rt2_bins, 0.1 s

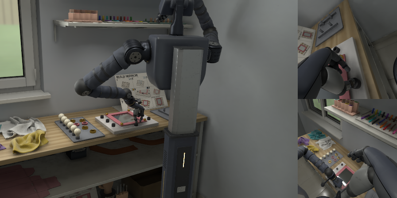R 282 -29 1459, -32 38 -87, 76 65 0, 96, tips 15 -12 123, 21 106 124, 4 106 125, -13 107 122, -28 104 102. L 326 103 817, 0 0 -100, -47 88 0, 9, tips 15 -29 123, 15 -63 125, 7 -44 74, -10 -40 66, -21 -39 59. Base. Camera -1413 619 1503, 91 -30 -28, -30 -95 5

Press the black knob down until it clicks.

0 128 128 128 128 128 128 0 128 128 128 128 128 128 128 128 128 128 128 128 128 128 128 128 128 128 128 128 128 228 128 128 128 128 128 128 128 128 128 128 128 128 128 128 128 128 128 128
